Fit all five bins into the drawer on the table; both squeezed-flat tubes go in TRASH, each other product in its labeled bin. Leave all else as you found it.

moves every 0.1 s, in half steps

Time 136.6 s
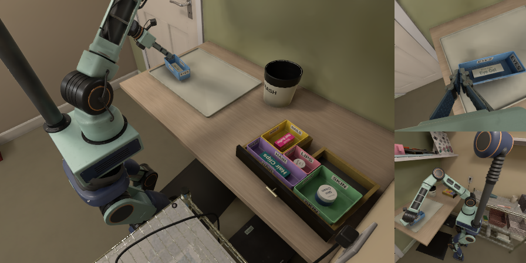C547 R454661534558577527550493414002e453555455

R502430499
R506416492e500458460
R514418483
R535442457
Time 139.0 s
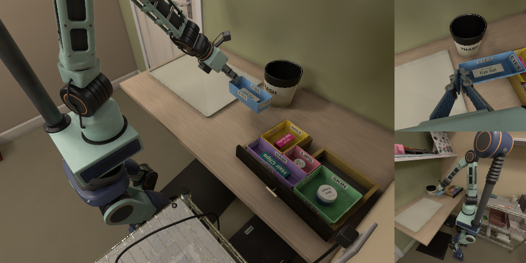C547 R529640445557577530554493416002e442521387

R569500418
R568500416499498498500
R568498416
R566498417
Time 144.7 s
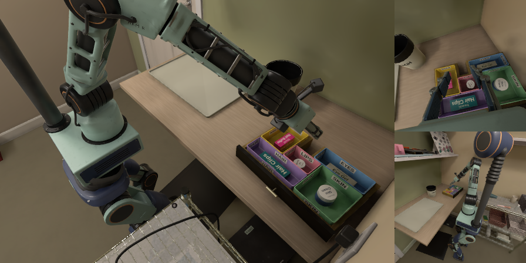C547 R571635374555576534557496418060e459534361

done
